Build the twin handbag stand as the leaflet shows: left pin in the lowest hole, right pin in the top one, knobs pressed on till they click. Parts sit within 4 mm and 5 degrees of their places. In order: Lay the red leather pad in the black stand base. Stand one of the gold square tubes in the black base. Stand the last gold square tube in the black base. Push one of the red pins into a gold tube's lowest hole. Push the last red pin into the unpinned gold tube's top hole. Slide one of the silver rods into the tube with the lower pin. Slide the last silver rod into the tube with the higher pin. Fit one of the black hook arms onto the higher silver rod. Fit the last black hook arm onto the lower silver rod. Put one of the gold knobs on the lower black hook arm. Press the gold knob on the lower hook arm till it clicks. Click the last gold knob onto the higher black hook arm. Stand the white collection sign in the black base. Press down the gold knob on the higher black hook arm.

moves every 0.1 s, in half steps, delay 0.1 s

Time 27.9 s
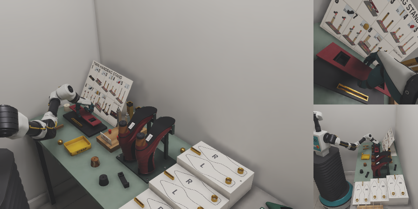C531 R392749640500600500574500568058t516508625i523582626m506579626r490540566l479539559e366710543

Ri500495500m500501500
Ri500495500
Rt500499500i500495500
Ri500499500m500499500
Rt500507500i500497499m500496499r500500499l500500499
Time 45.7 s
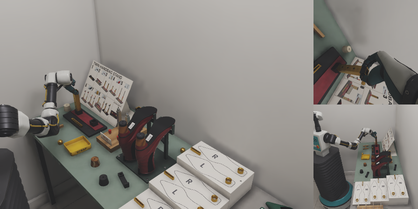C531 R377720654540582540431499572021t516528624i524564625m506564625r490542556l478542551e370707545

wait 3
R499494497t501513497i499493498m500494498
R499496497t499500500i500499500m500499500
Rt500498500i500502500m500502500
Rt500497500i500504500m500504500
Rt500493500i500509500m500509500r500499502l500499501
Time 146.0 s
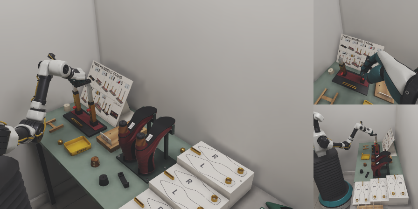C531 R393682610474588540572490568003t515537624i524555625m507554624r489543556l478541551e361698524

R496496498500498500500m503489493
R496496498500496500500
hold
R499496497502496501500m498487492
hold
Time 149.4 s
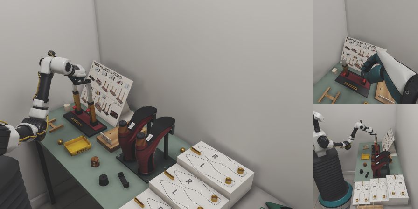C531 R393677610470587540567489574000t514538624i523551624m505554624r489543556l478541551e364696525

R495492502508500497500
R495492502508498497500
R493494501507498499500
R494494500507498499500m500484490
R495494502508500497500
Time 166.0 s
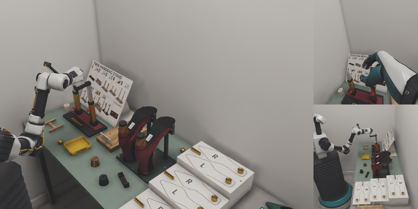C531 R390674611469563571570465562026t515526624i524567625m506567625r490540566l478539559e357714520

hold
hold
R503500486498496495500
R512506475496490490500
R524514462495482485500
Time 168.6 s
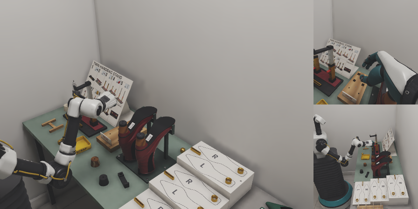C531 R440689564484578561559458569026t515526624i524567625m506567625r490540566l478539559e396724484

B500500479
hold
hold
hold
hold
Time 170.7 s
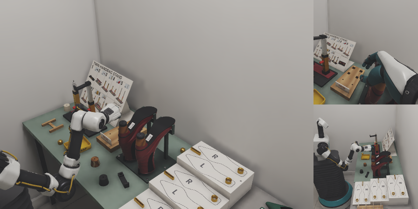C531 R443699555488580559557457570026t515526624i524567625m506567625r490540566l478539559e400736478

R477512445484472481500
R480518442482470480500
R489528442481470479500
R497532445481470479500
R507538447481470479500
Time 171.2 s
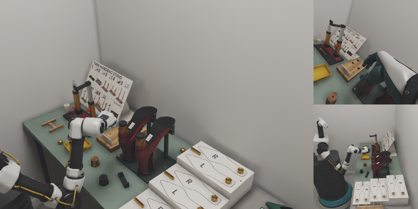C531 R440704542491588546534459585026t515526624i524567625m506567625r490540566l478539559e410736461

R516542446481470479500
R524548447482470480500
R528550447482470482500
R530550448482470482500
R532552448482470482500
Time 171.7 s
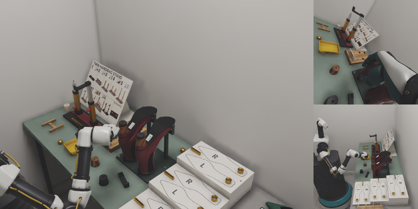C531 R445716528497595530504470595026t515526624i524567625m506567625r490540566l478539559e421729436

R535554445482468480500
R538556444482468480500
R542556444482468480500
R544558445482470482500
R547560450483472482500
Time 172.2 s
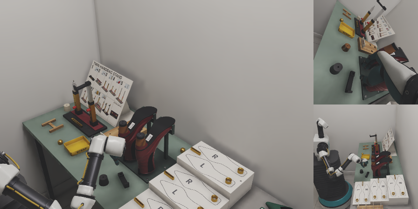C531 R455730514508598516475487596026t515526624i524567625m506567625r490540566l478539559e425721422

R545558458486474486500
R535552473491480490500
R521546487496488494500
R506534496
R499524497
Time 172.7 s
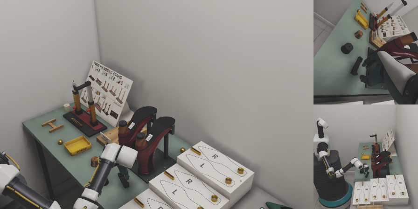C531 R465746505516598509456499590026t515526624i524567625m506567625r490540566l478539559e424722422

R498512499
R498508499
hold
hold
hold
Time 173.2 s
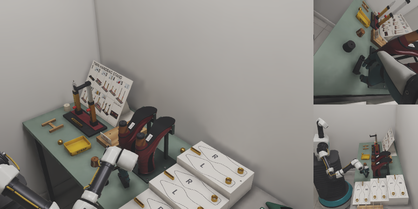C531 R466749505516598509456499590026t515526624i524567625m506567625r490540566l478539559e423724422

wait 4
R497510501
R496524500498500499500
R496534500
R496536498t500505500i500496500m500495500
R496530498
R498522499t500505500i500496500m500495500
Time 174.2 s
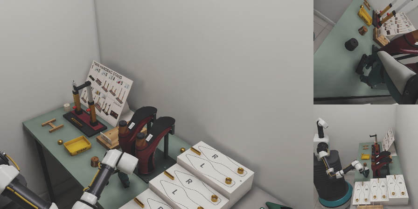C531 R465755505516598508456500590024t515527624i524566625m506566625r490540566l478539559e420727423

R497510501t500504500i500496500m500495500
R497502501t500504500i500496500m500495500
Rt500504500i500496500m500494500
Rt500504500i500496500m500494500
Rt500504500i500496500m500494500
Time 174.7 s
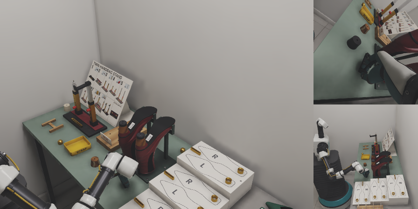C531 R465759505516598508456500590009t515534624i524559625m506558626r490540566l478539559e419728423

Rt500499500i500495500m500499499
Ri500495500
hold
Rt501513497i499497499m500494498r500500499
Rt502523492i498494497m499490496r500500497l501500497
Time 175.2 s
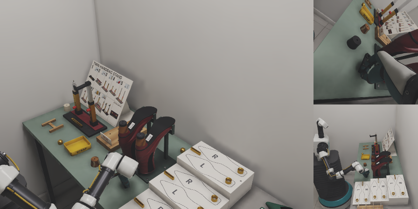C531 R465759505516598508456500590007t515533625i524554626m506555625r490540566l478539559e419728423

Rt503529488i497490495m499487494
R498486499t503526489r500500497
R498466499i497488495m499486493r500500497l501501498
R498440499l501501498
R497422497498502499500t502525489r500500497l501501498
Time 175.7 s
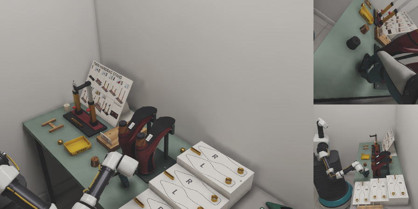C531 R465757505516598508456500590002t516537624i524554625m509554625r490540562l479539556e420727423

R502416484494510498500l500500498
R510420465490520498500r500501497l500500498
R521426448486528498500
R531432439483534499500i498489495m496486492r500501498l500501498
R541434437483538499500
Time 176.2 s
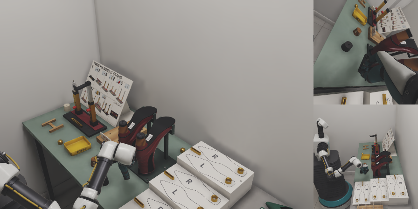C531 R468739499518598500467506594002t517537624i523554625m509554625r490541558l479540553e427715416

R545436438483540499500
R546440445487540499500m496485492r500501499l500501499
R546440456490540498500
R547440474493540495500
R544444494499540493500t501525490m504489494r500501499
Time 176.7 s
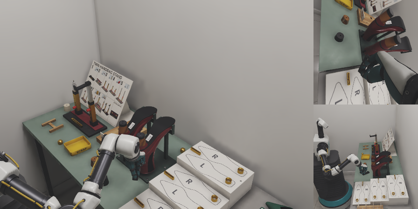C531 R479724485515597482499518598002t517537624i524555625m501552625r490542557l478542551e431701410

R539446516503540493500
R533446531506540492500
R528446542506540490500t499524490i496487495m501487493
R523446550508540490500
R518444555508540490500
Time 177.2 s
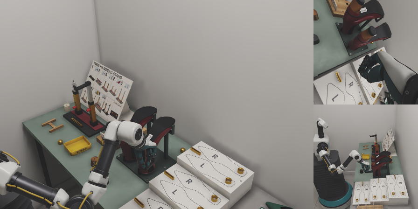C531 R489711488514597480534515593002t518537624i524556626m505553626r490543556l478542551e434709430

R515444558508540490500t498523490i498486494m500487492
R512442561508540490500
R509442562508540490500
R503440566507540492500t497525489i497488495
R495438569505540493500
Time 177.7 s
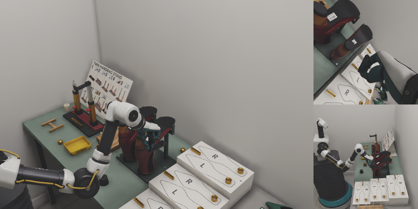C531 R494698502514598483564505577002t518537624i524555625m509553625r490543556l478542551e432710462

R486438572504540495500
R476436574503540497500
R466436577503542497500
R460436577503542499500
R458442571501540498500
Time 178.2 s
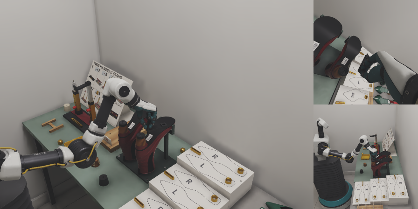C531 R490684520510598483587500550002t517537624i524555625m509553625r490543556l478542551e423697490

R462448560500534500500
R469458548500526500500t497524490i497489496m496486492
R477468534502520501500
R485480520503512499500
R493490508501506498500
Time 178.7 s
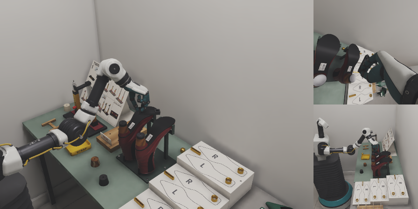C531 R482674533505598482596500526002t517537624i524555625m509553625r490543556l478542551e414683504

hold
hold
hold
B500500502
B500500509
Rm496485491 B500500519
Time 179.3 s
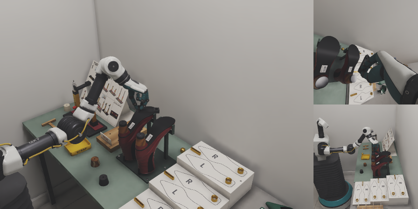C531 R482672535505598482597500522002t517537624i523555626m509553625r490543556l478542551e413682505

B500500530
B500499540
B500499549
B501499557
R496494498500500500500 B501500563
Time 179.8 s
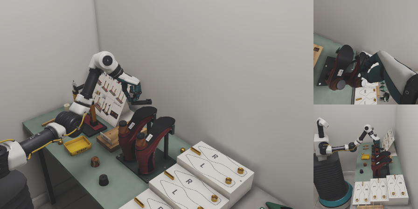C531 R471672555507598483594500534002t516537624i523555626m508553625r490543556l478542551e407682517

B501500570
B500499575
B500499578
B500499579
B501499579
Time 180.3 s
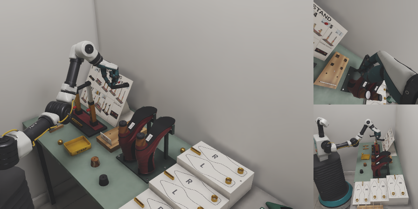C531 R441672593511598485581500558002t516537624i523555626m508553625r490543556l478542551e389682539

B501499580
B501500577
B500500573
B500500569
Ri498490496 B500499562
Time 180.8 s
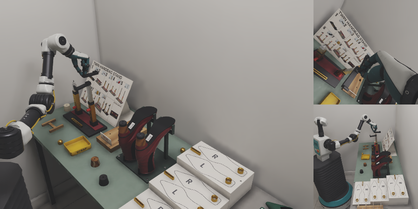C531 R398672623515598489561500579002t516537624i523555626m508553625r490543556l478542551e363682556

B500499555
B500499546
R499498497 B501500536
B501500526
B500500516
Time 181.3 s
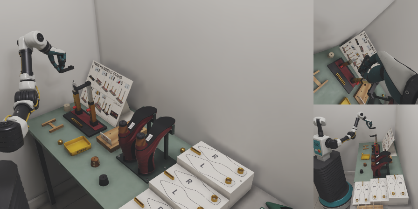C531 R368672635517598492546500589002t516537624i523555626m508553625r490543556l478542551e345682564

B500500507
hold
hold
Rt497523490i499490496m497484490
hold
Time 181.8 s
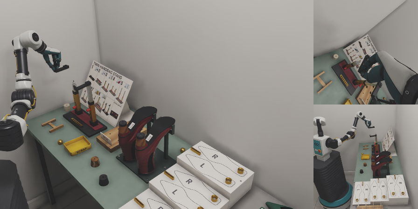C531 R360672637517598492542500591002t516537624i523555626m508553625r490543556l478542551e341682565

hold
R500506500503506499500i498493497
R501516503505514498500
R503532508507524494500
R505540513507528494500
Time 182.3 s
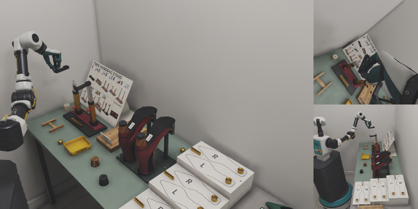C531 R360673637517598493545499590003t515536624i525554625m507553625r490543556l478542551e341683564

R509548515507530494500
R512550513509526495500
R508548507506518496500
R503540503503510499500
R500528500
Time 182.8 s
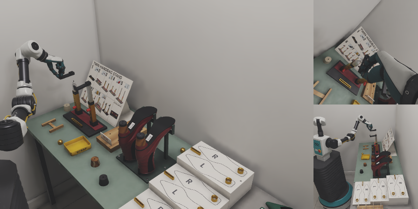C531 R363686641520598494564492576003t515536624i525554625m507553625r490543556l478542551e341690563

R499520497
R499510497
R497506497
hold
hold
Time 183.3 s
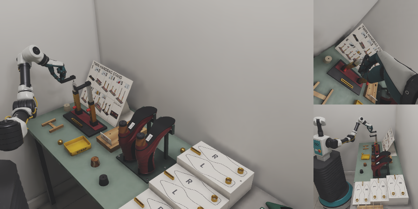C531 R363692641519598494565492575003t515536624i525554625m507553625r490543556l478542551e341694562

hold
hold
R499496497
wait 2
R499504497501502498500
R501512498501504498500
R499518497499504497500
R500516496
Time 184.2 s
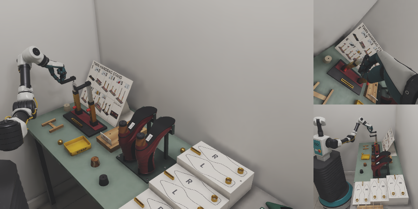C531 R363693642520598494566491575003t515536624i525554625m507553625r490543556l478542551e341695562

R500510496
R499502497
Rt499523491i498492497
hold
hold
hold
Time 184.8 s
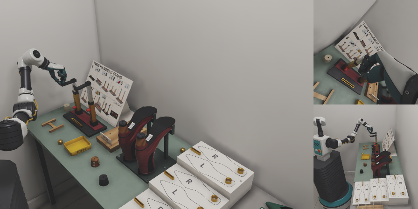C531 R363697642520598493567491574003t515536624i525554625m507553625r490543556l478542551e341697561

hold
R497500497502500501500
R497504497
R497508497
R499510497
R500514496
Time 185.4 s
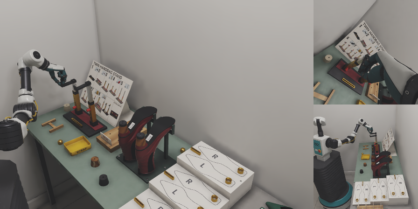C531 R363698642520598494567491574003t515536624i525554625m507553625r490543556l478542551e341698561

R500514496
R499508497
hold
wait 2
Rt499512496i499496498m499492495
Rt501500500i500499500m500499500
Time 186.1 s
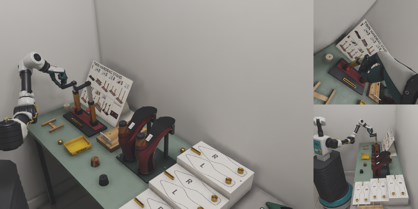C531 R363701642520598494567491574003t515536624i525554625m506553625r490543556l478542551e341700560

R499498497t500498500i500502500m500502500
Rt500496500i500504500m500504500
Rt499492499i501510499m500511499r500499502l500499501
Ri500509500m500510500r500497503l501497503
Rt499497500i499505500r500498506l500499504
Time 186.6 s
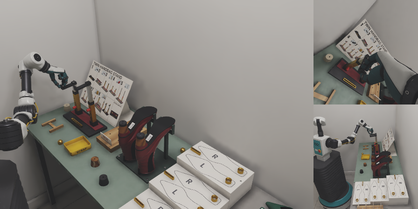C531 R363701642520598494567491574017t515529624i525562625m507561625r490542557l478541551e341701560

Rt500501500r500499504l500499503
Rr500500503l500500505
Rr500500502
Rr500500502l501500504
Rr500500502
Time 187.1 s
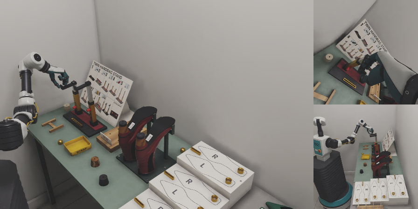C531 R363701642520598494567491574021t515529624i524564625m507565625r490540563l478539558e341701560

Rr500500502
Rr500500502
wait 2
R497476497
R498454495t500496500i500504500m500503500
R500432496502498501500
R505428493502496501500t500497500
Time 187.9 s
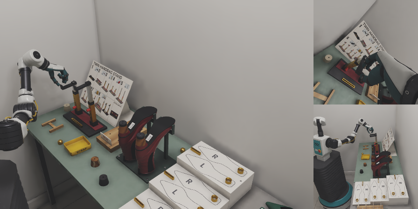C531 R363696641520598494567491574025t515527624i524566625m507567625r490540566l479539560e341698561

R519434491504490500500
R535450484508484501500
R555464477511476505500
R574470472514470508500
R587474467515466506500
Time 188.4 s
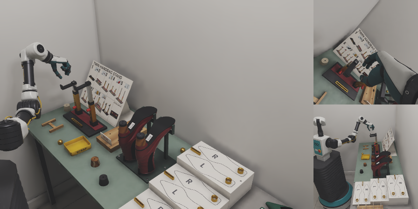C531 R371684639518598502557488581028t515525624i524568625m507568625r490540566l479539560e346695563

R591476462515464506500
R591476457515464506500
R588474454516464504500
R583472445511464505500
R574472440507466505500
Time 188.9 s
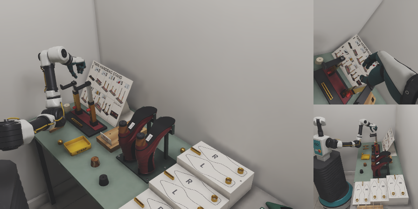C531 R394679631510598519531478593028t515525624i524568625m507568625r490540566l479539560e375704559

R558474442503470503500
R542484450500476504500
R524502467498484504500
R513518479
R504524491499496502500
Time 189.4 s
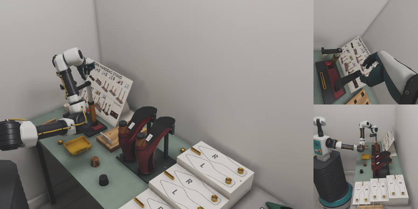C531 R406677619504598522512478597028t515525624i524568625m507568625r490540566l479539560e409701543

R499518497
R498512499
R498506499500500500500
hold
hold
